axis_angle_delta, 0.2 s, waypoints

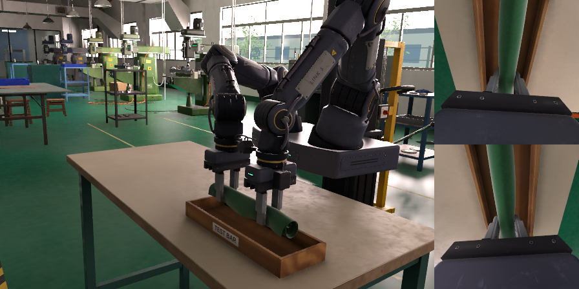R 475 206 71, 0 0 -100, 99 13 0, 31. L 455 365 70, 0 0 -100, -99 -13 -1, 31. Base. Camera 924 1024 410, -44 -87 -22, -89 45 2

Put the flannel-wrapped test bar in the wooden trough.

right position: -0.1 0.0 -0.5; rotation: 0.21 -0.49 0.84 0.2; gripper: 2.1
left position: -0.1 0.0 -0.5; rotation: -0.14 0.22 0.97 0.1; gripper: 2.1
base: 0.0 0.0 0.0
